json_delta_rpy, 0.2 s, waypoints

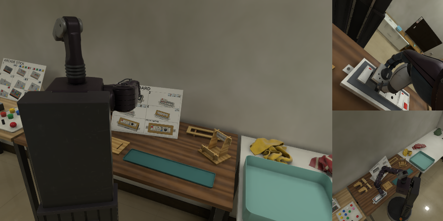R 314 84 96, 0 0 -100, -87 50 0, 39, tips 13 13 104, 20 65 105, 5 65 105, -9 36 47, -18 35 43. Base. Camera -726 -153 722, 88 -20 -44, -19 -98 7

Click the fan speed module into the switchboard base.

{"arm": {"position": {"x": 4.7, "y": -0.8, "z": -4.2}, "rotation": {"roll": 1.1, "pitch": -1.1, "yaw": 0.0}, "grip": 0.31, "thumb": {"thumb_x": 1.5, "thumb_y": 25.0, "thumb_z": -6.0}, "index": {"index_x": -1.0, "index_y": -12.2, "index_z": -2.1}, "middle": {"middle_x": -0.6, "middle_y": -12.2, "middle_z": -3.2}, "ring": {"ring_x": -0.3, "ring_y": -0.6, "ring_z": -0.2}, "little": {"little_x": 0.4, "little_y": 0.0, "little_z": -0.1}}, "base": {"forward": -0.1, "left": 0.2, "turn_left": 0.0}}
